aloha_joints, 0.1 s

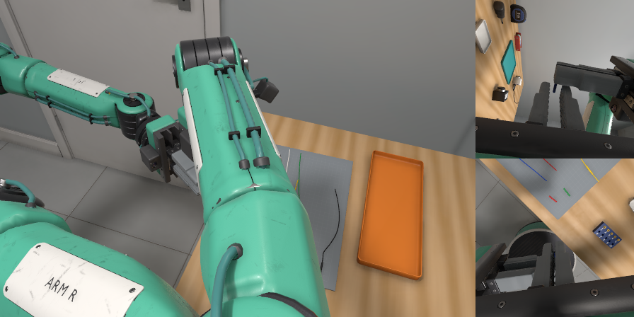R joints 37 117 -25 135 115 -85 63, 314 -444 1022, 1 -1 -100, -54 -84 0, 3. L joints 77 -15 -92 82 -11 26 -1, 300 -421 1014, -55 -83 0, 1 0 100, 14. Torso joints 545. Camera -70 -609 1506, 65 21 -73, 32 -95 1
[1.351, -0.269, -1.605, 1.429, -0.198, 0.454, -0.010, 0.13, 0.639, 2.038, -0.429, 2.362, 2.003, -1.482, 1.104, 0.03, 0.545]

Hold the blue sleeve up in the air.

[1.349, -0.292, -1.606, 1.412, -0.199, 0.445, -0.010, 0.13, 0.638, 2.038, -0.427, 2.362, 2.003, -1.482, 1.105, 0.05, 0.545]
